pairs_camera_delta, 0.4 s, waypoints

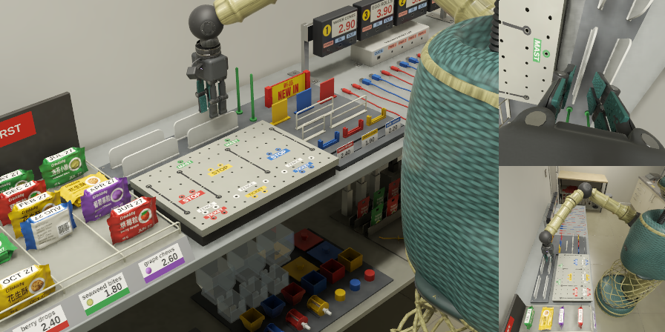R -96 -156 1999, 4 85 53, -65 -38 66, 32. Camera 975, -4 -85 -52

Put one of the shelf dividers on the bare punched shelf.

position x=-2 y=+42 z=+21 rotation rx=-0.5 ry=-0.4 rz=-0.3
